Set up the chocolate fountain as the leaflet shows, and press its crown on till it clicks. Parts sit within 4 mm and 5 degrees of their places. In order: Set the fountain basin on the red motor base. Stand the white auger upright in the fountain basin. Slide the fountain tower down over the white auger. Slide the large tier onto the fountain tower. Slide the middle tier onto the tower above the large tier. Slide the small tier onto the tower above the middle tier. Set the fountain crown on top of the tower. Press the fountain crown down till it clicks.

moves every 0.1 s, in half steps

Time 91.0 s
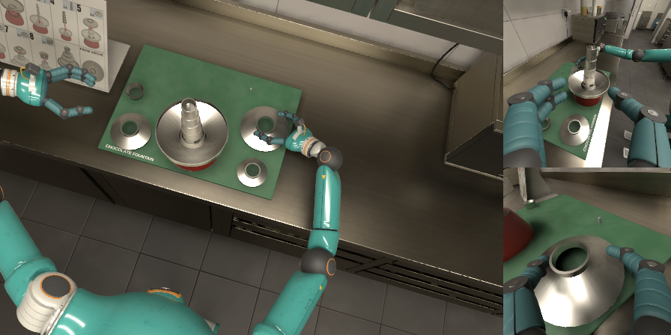C571 R537799387437542566576511565097t500435645i512535646m488563646e561782274 L414728368594535505506500400061t500540645i512461647m488462647e349761313

Ri500495500
Ri500495500
Ri500495500
Ri500495500
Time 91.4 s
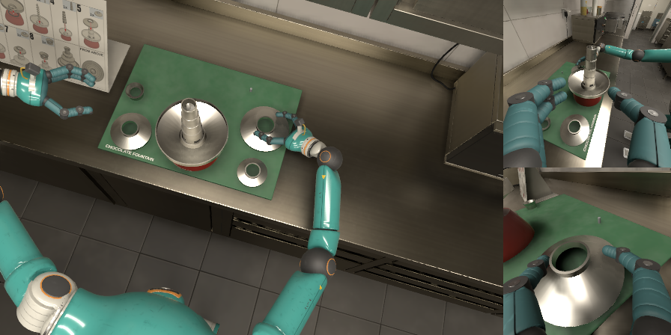C571 R537799387437542566576511565094t500435645i512529646m488563646e561782274 L414728368594535505506500400061t500540645i512461647m488462647e349761313

Ri500495500
Ri500495500
Ri500495500
Ri500495500
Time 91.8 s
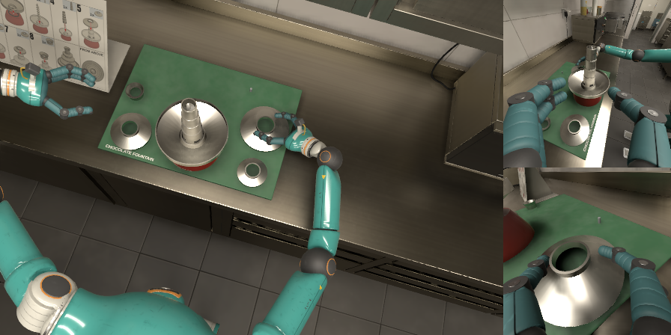C571 R537799387437542566576511565091t500435645i512524646m488563646e561782274 L414728368594535505506500400061t500540645i512461647m488462647e349761313

Ri500495500
Ri500496500
Ri500496500
Ri500496500
Ri500496500
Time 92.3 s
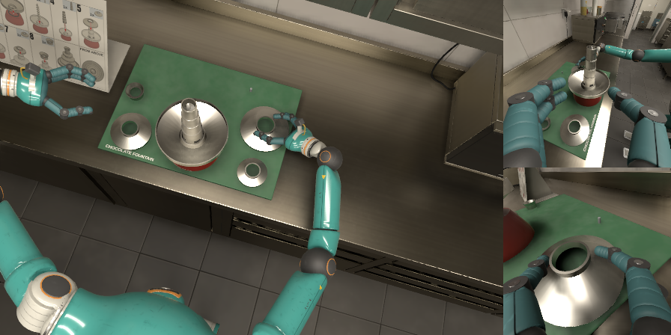C571 R537799387437542566576511565089t500435645i512518646m488563646e561782274 L414728368594535505506500400061t500540645i512461647m488462647e349761313

Ri500496500
Ri500496500
Ri500496500
Ri500495500
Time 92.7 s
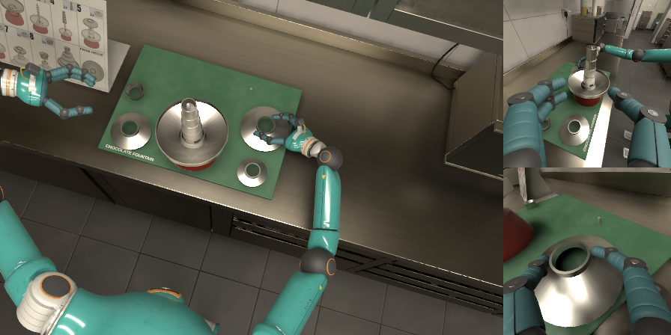C571 R537799387437542566576511565086t500435645i512514646m488563646e561782274 L414728368594535505506500400061t500540645i512461647m488462647e349761313

Ri500495500
Ri500495500
Rt500506501i500499500m500498501
Rt500515500i500497498m500495501
Rt500518500i500495497m500492501
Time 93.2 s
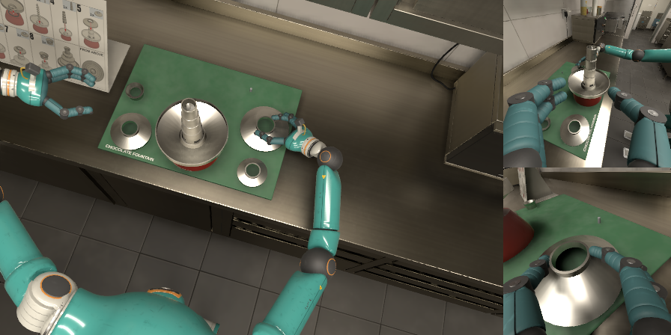C571 R537799386437542566576511565081t500438646i512511647m488562647e561782274 L414728368594535505506500400061t500540645i512461647m488462647e349761313

Rt500518500i500492496m500490501
Rt500515501i500490496m500488502
Ri500489496
Rt500513501
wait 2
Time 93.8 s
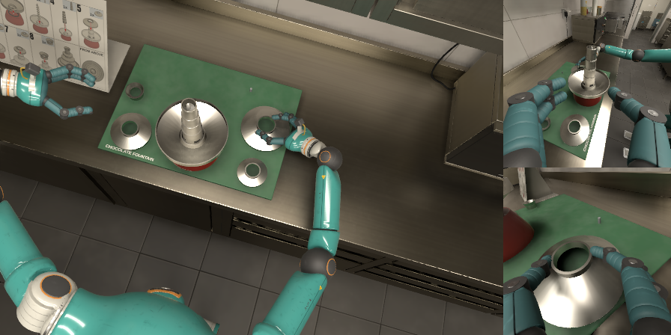C571 R537799387438542566576511565079t500442645i512512647m488563646e561782274 L414728368594535505506500400061t500540645i512461647m488462647e349761313

R500486500
R500468500
R498448498
R496442494t500515500i500489497m500494500
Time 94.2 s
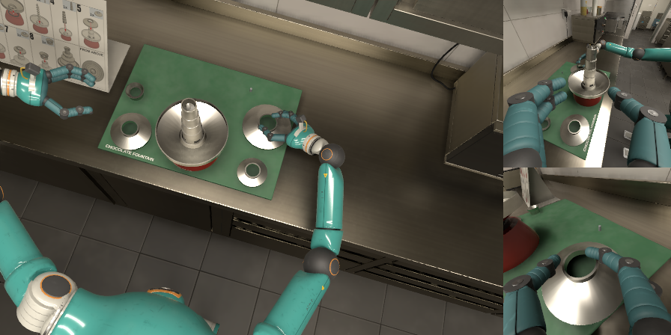C571 R537791386438541566576511565058t500453646i512504644m488552648e563780274 L414728368594535505506500400061t500540645i512461647m488462647e349761313

R494450494t500510499i500494499m500495499
R496462494t500509499i500495500m500495499
R498480496t500505500i500503503m500498499
R500494498500500500500t500505500i500504503m500497499
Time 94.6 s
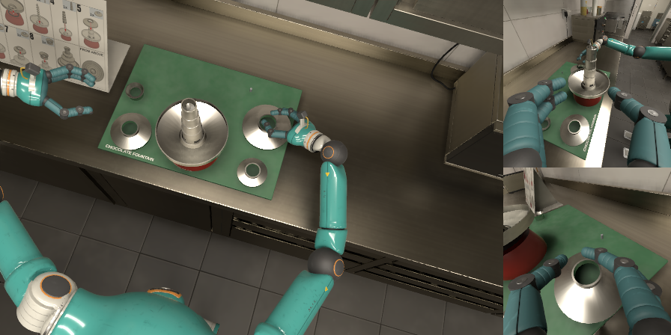C571 R536784385438542566576511564044t500463645i512501645m488547647e565777274 L414728368594535505506500400061t500540645i512461647m488462647e349761313

R500500500t500505500m500496499
Rt500505501m500495500
R500500500t500504500m500495500
Rt500504500m500495500
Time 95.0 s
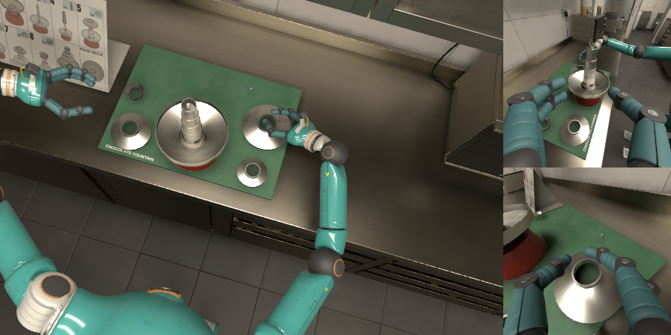C571 R536784385438542566576511564038t500468645i512504646m488542647e565777273 L414728368594535505506500400061t500540645i512461647m488462647e349761313

Rt500505500m500495500
Rt500497500i500526501m500493500
Rt500487500i500536500m500502500
Rt500478500i500542500m500513500
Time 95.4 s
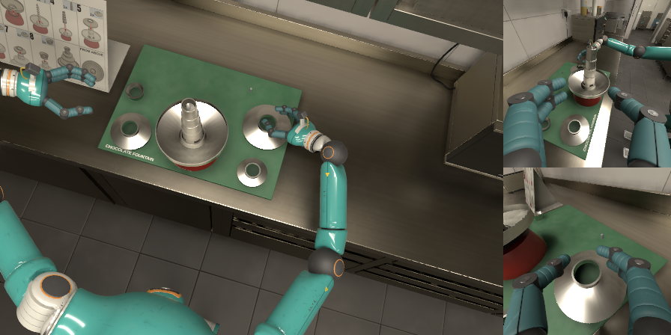C571 R536784385438542566576511564053t500463645i512528648m488538647e565777273 L414728368594535505506500400061t500540645i512461647m488462647e349761313

Rt500474500i500538499m500522500
Rt500473500i500533499m500526500
Rt500482500i500523499m500520500
Rt500487499
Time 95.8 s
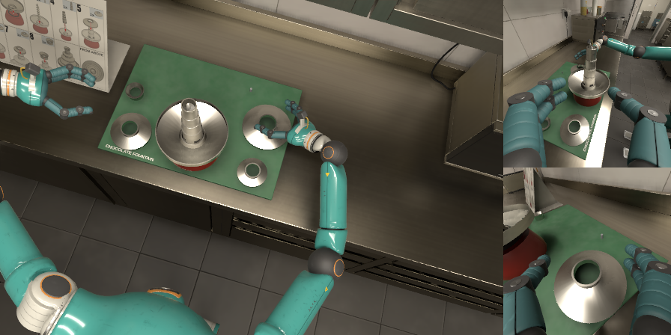C571 R536784385438542566576511564115t500434646i512566647m488566647e565777273 L414728368594535505506500400061t500540645i512461647m488462647e349761313

hold
Rt500497500
Rt500499500
Rt500501500
Rt500501500
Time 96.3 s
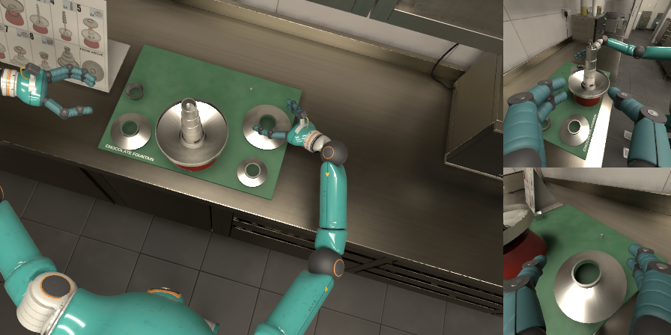C571 R536784385438542566576511564120t500431645i512568647m488569647e565777273 L414728368594535505506500400061t500540645i512461647m488462647e349761313

hold
hold
R508510504
R516518506
R518520506
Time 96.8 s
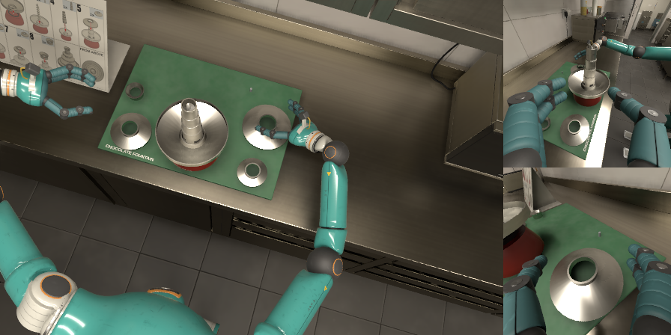C571 R538787386438542566576511565120t500431645i512568647m488569647e565777274 L414728368594535505506500400061t500540645i512461647m488462647e349761313

R516518506
R508510504
hold
R500500500
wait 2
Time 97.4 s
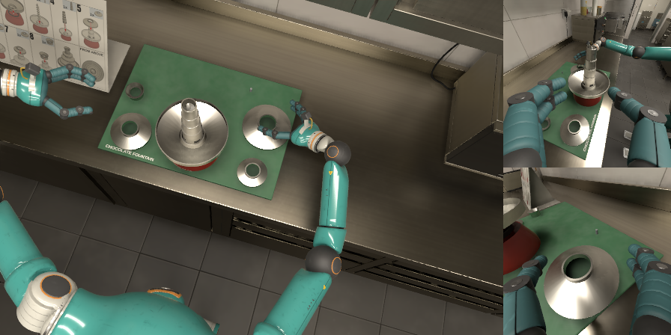C571 R540789387438542566576511565120t500431645i512568647m488569647e564777275 L414728368594535505506500400061t500540645i512461647m488462647e349761313

R498518504
R496534508
R494538508
R494534506
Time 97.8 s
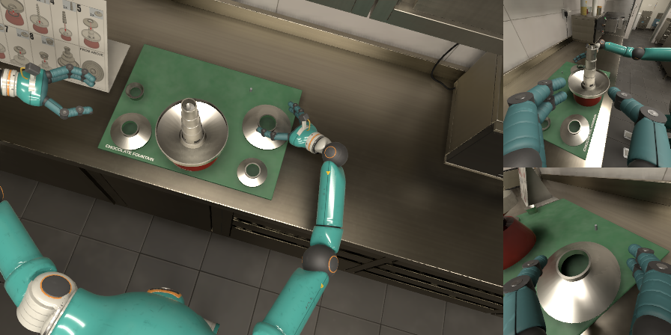C571 R539794388438542566576511565120t500431645i512568647m488569647e562778276 L414728368594535505506500400061t500540645i512461647m488462647e349761313

R496530504
R498522502
R500512500
hold
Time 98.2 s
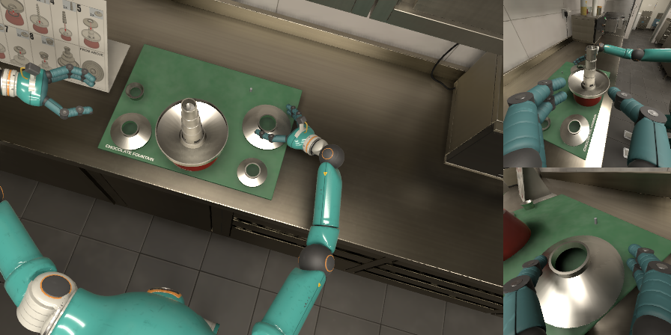C571 R539799388438542566576511565120t500431645i512568647m488569647e560780276 L414728368594535505506500400061t500540645i512461647m488462647e349761313

hold
Rt500504500i500496500m500497500
Rt500505500m500496500
Ri500496500
Rt500503500i500496500m500496500
Rt500502500i500496500m500496500
Rt500502500i500496500
Rt500503500i500496500m500496500
Rt500498500i500496500m500501500
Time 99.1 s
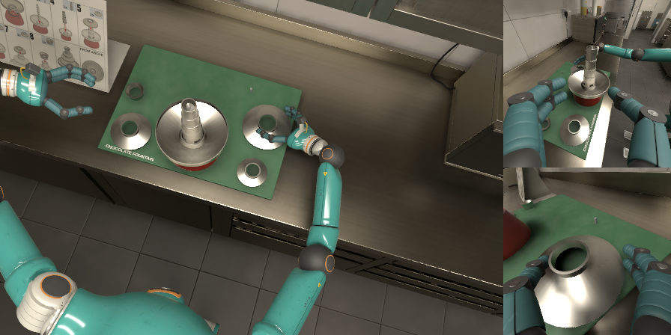C571 R539799388438542566576511564106t500437645i512558647m488562647e560780276 L414728368594535505506500400061t500540645i512461647m488462647e349761313

Ri500496500
Ri500496500
Ri500496500
Ri500496500
Ri500496500m500501500
Ri500496500
Ri500496500
Ri500496500
Ri500495500
Ri500495500
Ri500495500
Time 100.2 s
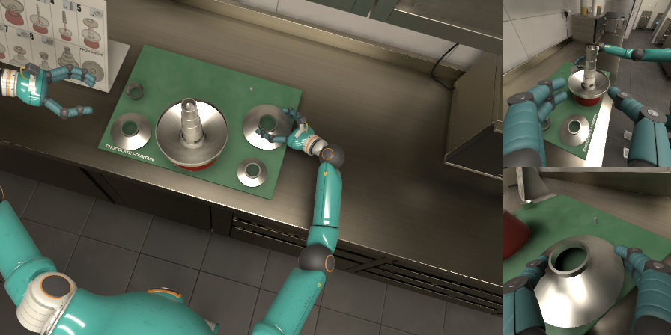C571 R539799388438542566576511564103t500435645i512546647m488564647e560780276 L414728368594535505506500400061t500540645i512461647m488462647e349761313

Ri500495500
Ri500495500
Ri500495500
Ri500495500
Ri500495500
Ri500495500
Ri500495500
Ri500495500
